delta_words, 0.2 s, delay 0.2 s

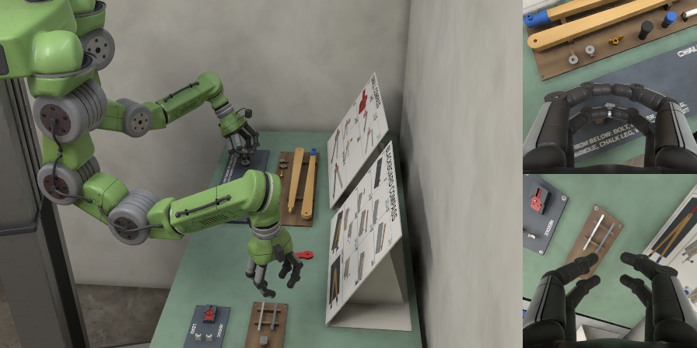R 0 912 1085, 11 99 9, 88 -14 46, 29, tips 18 -23 147, 18 22 147, -18 22 147, -18 -23 147. L -71 988 1812, 48 84 -25, -49 2 -87, 0, tips 18 9 130, 18 -4 130, -18 -9 131, -18 9 131. Base. Camera 1035, -2 51 86, 100 4 0

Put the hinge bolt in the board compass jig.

R right 0 tipaway 0 close 1t500500499i500501500m500501500r500500500 L down 7 tipaway 0t500499499i500503498m500504498r500496498 B500500500
